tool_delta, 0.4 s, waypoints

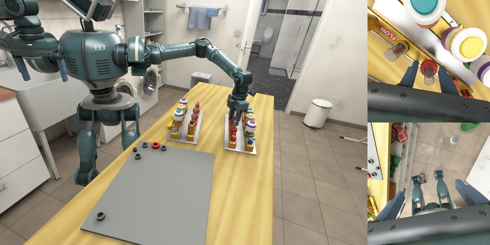R -453 231 622, 0 100 0, -100 0 -9, 110. L 270 461 788, 0 100 0, 26 0 -97, 43. Base. Camera 1383, 3 52 85, 100 -6 0

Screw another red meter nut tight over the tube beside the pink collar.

R500500499 L500500499500500401500 B499500500
